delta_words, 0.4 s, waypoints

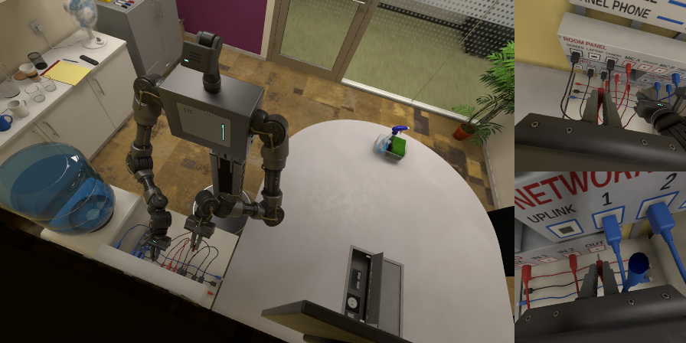R -351 1221 250, -20 79 -58, -94 0 34, 11. L -146 1026 256, -22 77 -60, -93 1 36, 11. Base. Camera 2128, 9 85 52, 99 -11 0

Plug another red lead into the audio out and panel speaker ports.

R left 4 near 13 close 11 L right 0 close 11 B500500500
